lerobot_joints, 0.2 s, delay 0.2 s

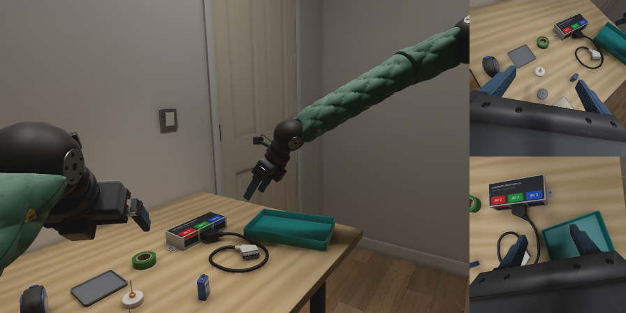R joints -37 132 24 107 -90 36 51, 844 -421 144, 55 2 -84, 1 -100 -2, 78. L joints 73 39 -56 106 -105 67 9, 849 51 221, 46 -59 -67, -79 -61 -1, 110. Torso joints 495. Camera 419 295 409, 56 -81 -18, -83 -56 -5
{"right_j1.pos": -37.1, "right_j2.pos": 131.6, "right_j3.pos": 23.5, "right_j4.pos": 107.2, "right_j5.pos": -90.5, "right_j6.pos": 36.3, "right_j7.pos": 51.2, "right_grip.pos": 71, "left_j1.pos": 73.0, "left_j2.pos": 38.8, "left_j3.pos": -56.1, "left_j4.pos": 106.2, "left_j5.pos": -105.2, "left_j6.pos": 67.4, "left_j7.pos": 8.7, "left_grip.pos": 100, "t1.pos": 494.9}

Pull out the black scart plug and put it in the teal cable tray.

{"right_j1.pos": -48.4, "right_j2.pos": 138.9, "right_j3.pos": 31.5, "right_j4.pos": 100.1, "right_j5.pos": -91.1, "right_j6.pos": 39.6, "right_j7.pos": 59.4, "right_grip.pos": 68, "left_j1.pos": 73.1, "left_j2.pos": 38.8, "left_j3.pos": -56.1, "left_j4.pos": 106.4, "left_j5.pos": -105.3, "left_j6.pos": 67.5, "left_j7.pos": 8.8, "left_grip.pos": 100, "t1.pos": 494.9}
